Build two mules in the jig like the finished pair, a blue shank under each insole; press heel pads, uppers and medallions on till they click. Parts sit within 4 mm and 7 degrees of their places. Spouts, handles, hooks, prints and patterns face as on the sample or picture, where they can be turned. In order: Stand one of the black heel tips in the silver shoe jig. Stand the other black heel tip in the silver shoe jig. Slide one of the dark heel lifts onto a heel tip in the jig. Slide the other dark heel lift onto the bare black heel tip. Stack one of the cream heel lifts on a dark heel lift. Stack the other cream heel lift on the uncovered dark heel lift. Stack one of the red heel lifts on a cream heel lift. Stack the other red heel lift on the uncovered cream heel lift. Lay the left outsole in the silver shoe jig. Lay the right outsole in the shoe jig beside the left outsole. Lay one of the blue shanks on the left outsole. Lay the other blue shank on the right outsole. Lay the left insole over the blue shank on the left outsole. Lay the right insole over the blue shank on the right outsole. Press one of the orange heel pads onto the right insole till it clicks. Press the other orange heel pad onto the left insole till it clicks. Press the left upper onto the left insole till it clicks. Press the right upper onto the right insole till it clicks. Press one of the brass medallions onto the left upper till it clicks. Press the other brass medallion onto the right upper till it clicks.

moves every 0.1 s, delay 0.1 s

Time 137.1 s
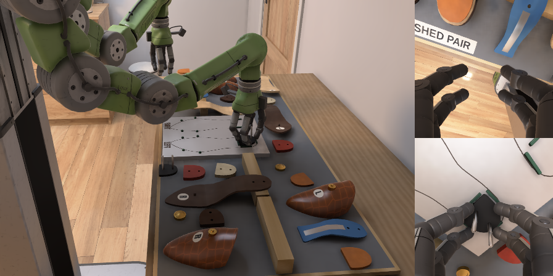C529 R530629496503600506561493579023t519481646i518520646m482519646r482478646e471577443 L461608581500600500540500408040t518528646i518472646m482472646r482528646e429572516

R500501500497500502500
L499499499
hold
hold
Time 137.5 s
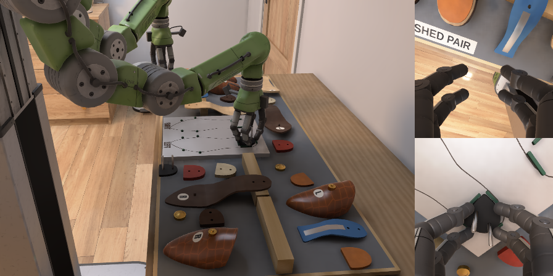C529 R531630497499600499561501580023t519481646i518520646m482519646r482478646e473574446 L461608582500600500540500408040t518528646i518472646m482472646r482528646e429572516

Rt499505498i500490497m500492497r500511496 L503499500
Rt499500500i500496499m500497499r500505498 L508499501500502500500
Rt499495500i500503500m500504500r500499499 L521499502500507500500
Rt499494501i500505501m500506501r500496500 L535499501500512500500
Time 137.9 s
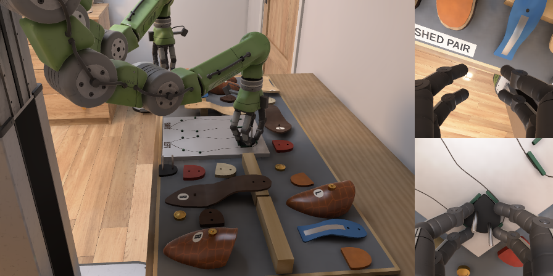C529 R531630497499600499561501580024t519480646i518520646m482519646r482478646e473574446 L464608582500600500538500407040t518528646i518472646m482472646r482528646e430571517

Rt500494501i500506501m500508501 L548499496500515500500
Ri500507501r500496501 L554499488500518500500
R500495500t500497500i500509501m500507501r500497500 L555499478500519499500
R499489499i500509501m500507501r500498500 L552499469500519499500
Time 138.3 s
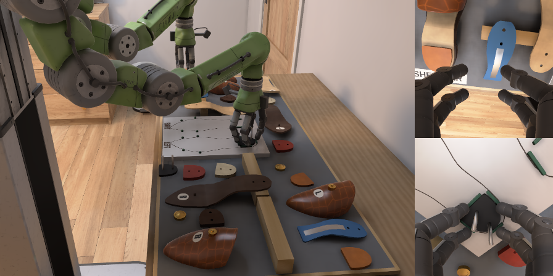C529 R530630497499600499561501579034t518474647i518524646m482525646r482474646e473574446 L484608580499600500516500401040t518528646i518472646m482472646r482528646e437570523

R499476499i500504500m500503500 L547499461500519499500
R499464497500499500500i500499500m500499500 L542499456500520499500
R499458491500496500500i500497500m500498500 L537499451500520499500
R500460481500492500500 L532499447500519499500
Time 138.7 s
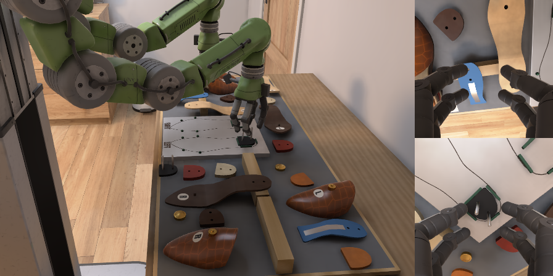C529 R531619496500600499560501580041t518472646i518530647m482529647r482473646e474571447 L504608564499600500488500401040t518528646i518472646m482472646r482528646e443569523

R501468465500485500500 L526499444500519499500
R502478450500478500500 L521499442499519499500
R502489440499473500500 L516499440499519499500e503504488
R502496437499471500500e493497482 L512499440499519499500e501504488
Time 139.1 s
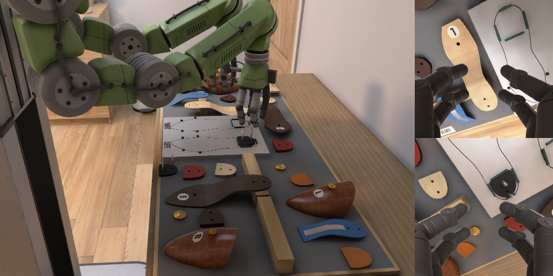C529 R532607481500600500539500592039t518472646i518528647m482528647r482473646e471567439 L515608541499600501462500408040t518528646i518472646m482472646r482528646e445568518

R501500437499471501500e496503484 L507501439499519500500e498502487
R502501436500471500500 L501503439499519500500e496502487
R502501435500471500500 L496504439499519500500
R501501435499471500500 L491506439499519500500
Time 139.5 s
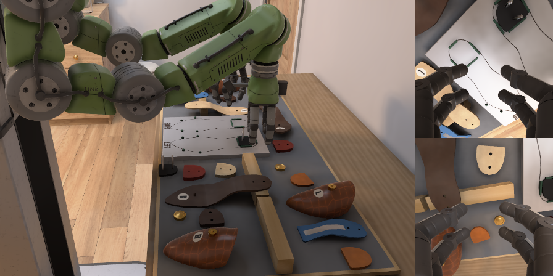C529 R533607455500600500498500600039t518472646i518528647m482528647r482473646e466568427 L518609516500600501438500422040t518528646i518472646m482472646r482528646e445570512

R501502436499471500500 L485508440499519500500
R502502437500471500500 L480510442499520500500
R502503437499471500500 L474511445499519500500e486510494
R502503438499471500500e497498490 L469512448499519500500e483507497
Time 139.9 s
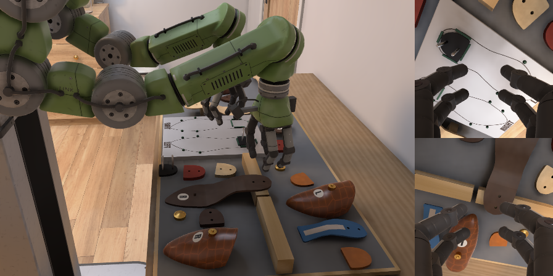C529 R534608429500600501458499591039t518472646i518528647m482528647r482473646e461566417 L512613491500600501418500442040t518528646i518472646m482472646r482528646e440571508

R502503444499474500500e500500486 L464511452499519500500
R501502453499479500500e502499488 L458511456499519500500
R500502469499486500500 L452510463499519501500
R500500484499492500500 L449508470499519501500
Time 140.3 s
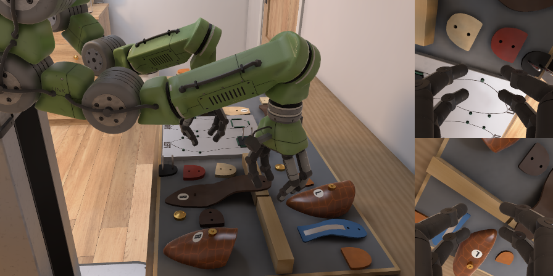C529 R535609407500600501430499572039t518472646i518528647m482528647r482473646e461565411 L496618472501600501406501467040t518528646i518472646m482472646r482528646e432574507

L451506479499517501500
R499499499 L457505488499514501500
L470503495499509501500
L484501499
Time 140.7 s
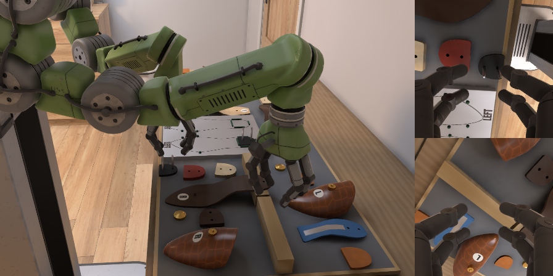C529 R535609405499600500427499568039t518472646i518528647m482528647r482473646e461565410 L478620463500600500401501489040t518528646i518472646m482472646r482528646e423575513

L494500500500501501500
hold
L499500500
hold
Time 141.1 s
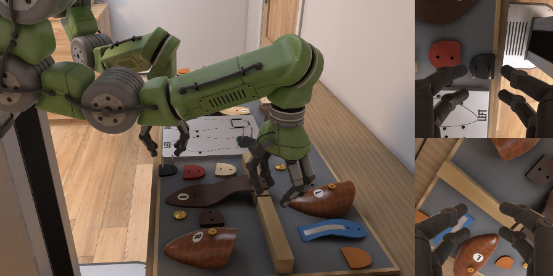C529 R536609405499600500427500568039t518472646i518528647m482528647r482473646e461565410 L476620463500600500400500491040t518528646i518472646m482472646r482528646e422575515

hold
hold
R499499501 L499500501
R500499502 L499500502
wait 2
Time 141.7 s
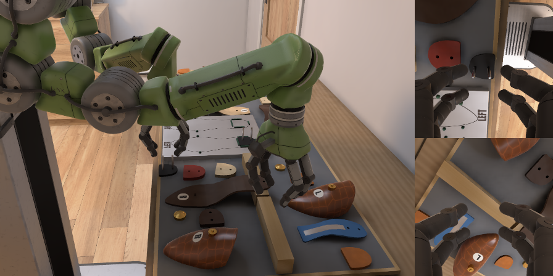C529 R536609405500600500427500569039t518472646i518528647m482528647r482473646e461565410 L475620463500600500400500491040t518528646i518472646m482472646r482528646e422575515

L499500500
hold
L499505500
L500514500
L500521501499501499500
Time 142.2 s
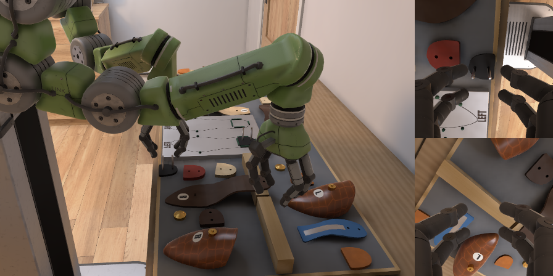C529 R536609405500600500427500569039t518472646i518528647m482528647r482473646e461565410 L475622463499600500400499491040t518528646i518472646m482472646r482528646e422575515

L500523500
L499521500
L499516500500500500500
L499511501
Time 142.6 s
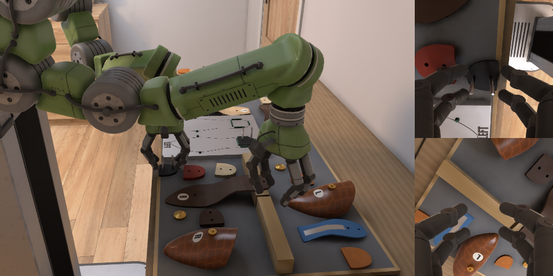C529 R536609405500600500427500569039t518472646i518528647m482528647r482473646e461565410 L476631463500600500400500492040t518528646i518472646m482472646r482528646e421579516

L499507500
L499505500
hold
hold
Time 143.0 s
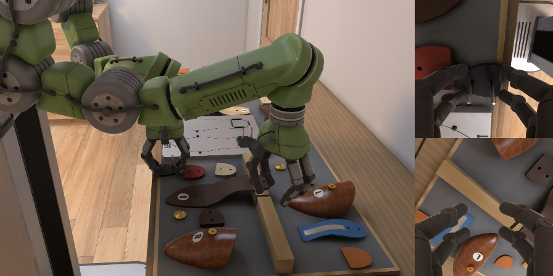C529 R536609405500600500427500569039t518472646i518528647m482528647r482473646e461565410 L476634463500600500400500491040t518528646i518472646m482472646r482528646e420581516

hold
Lt500495500i500505500m500505500r500495500
Lt500489500i500511500m500511500r500489500
Lt500489500i500512500m500512500r500488500
Lt500499499i500502499m500503499r500497499
Lt500497497i500505497m500507496r500493496
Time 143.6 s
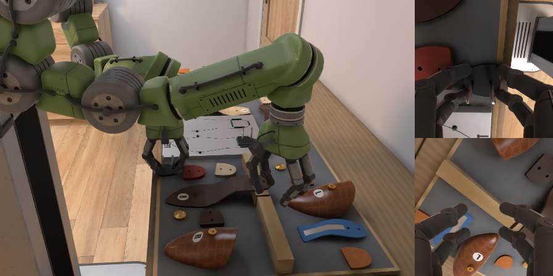C529 R536609405500600500427500569039t518472646i518528647m482528647r482473646e461565410 L476634463500600499400500492031t518523647i518477647m482475648r482525648e420581516

Lt500498498i500506497r500493497
Li500507497m500508497r500492497
Lt500496499i500508498m500509498r500491498
Lt500496499i500509497m500510497r500490497
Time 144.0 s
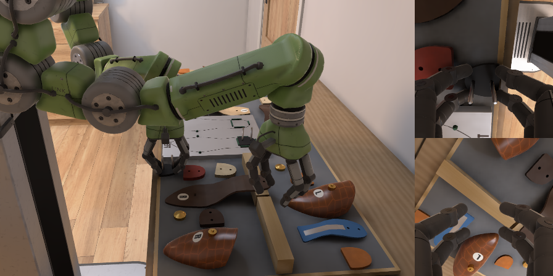C529 R536609405500600500427500569039t518472646i518528647m482528647r482473646e461565410 L476634463500600500400500491027t518521645i518478646m482477646r482523646e421581516

Li500510497m500511497
hold
L498500501
L498498501
L501492504
L506483508i500509497m500510497
L515479518499500499500e499496497
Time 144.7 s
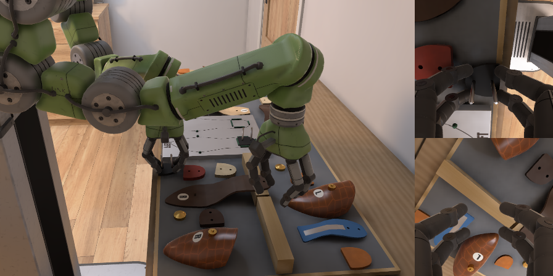C529 R536609405500600500427500569039t518472646i518528647m482528647r482473646e461565410 L476632464500600500400500492026t518521645i518478646m482477646r482524646e420580516

L525479531e498498495
L534483541499500499500e501500492
Re500499500 L539490547498500499500e506503489
L540496550498500498500
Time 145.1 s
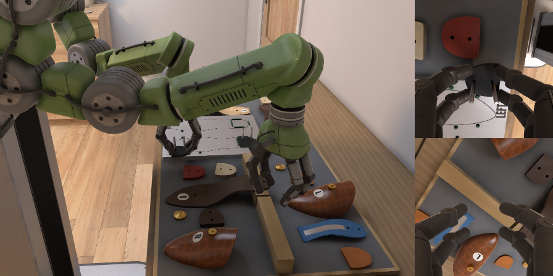C529 R536609405500600500427500568039t518472646i518528647m482528647r482473646e461565410 L485624475501600498400501492026t518521645i518478646m482477646r482524646e420579514

L541499551499500498500
L541500551499500498500
L541500551499500498500
L541500551499499498500
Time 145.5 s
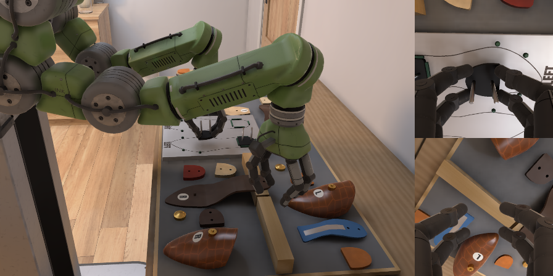C529 R536609405500600500427500569039t518472646i518528647m482528647r482473646e461565410 L502623496502600494400502492026t518521645i518478646m482477646r482524646e427581510

L542499550499499498500
L539501547499500498500
L535505543499500497500
L526508533
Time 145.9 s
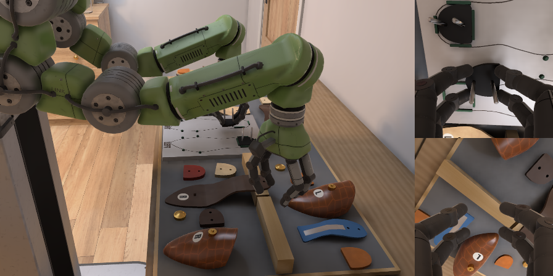C529 R536609405500600500427500569039t518472646i518528647m482528647r482473646e461565410 L519624517504600491400503491026t518521645i518478646m482477646r482524646e443581513

L516507520
L507505509
hold
L500500500500500499500
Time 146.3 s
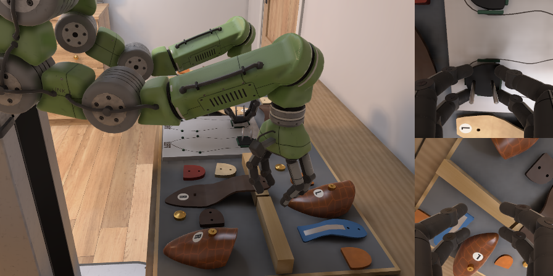C529 R536609405500600500427500569039t518472646i518528647m482528647r482473646e461565410 L527627526505599490401504491026t518521645i518478646m482477646r482524646e450581516

hold
R499500500
hold
hold
L499499499
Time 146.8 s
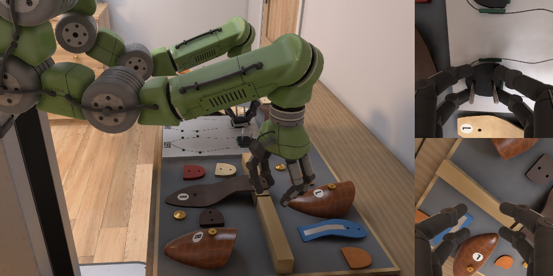C529 R536609405500600500427500569039t518472646i518528647m482528647r482473646e461565410 L527627527506599491401505491026t518521645i518478646m482477646r482524646e450582516

hold
L499499499
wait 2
L500501500500500501500
L500503500
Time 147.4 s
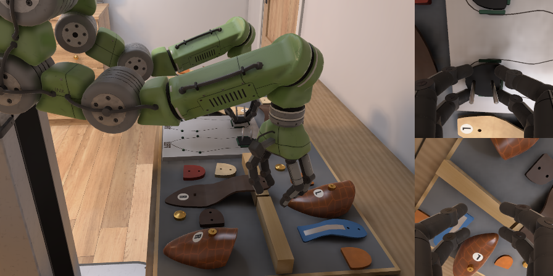C529 R536609405500600500427500569039t518472646i518528647m482528647r482473646e461565410 L527627526506599491401505491026t518521645i518478646m482477646r482524646e450582516

L499503500
L499503501
L497502502
L496501502501500501500
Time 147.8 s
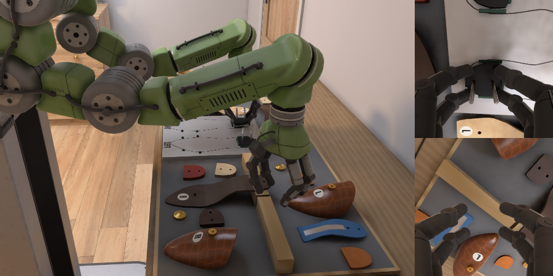C529 R536609405500600500427500569039t518472646i518528647m482528647r482473646e461565410 L528629526505599490401504491026t518521645i518478646m482477646r482524646e450582516

L497501501503500503500
L500502499505500505500
L501502498506500505500
L501502498506500504500
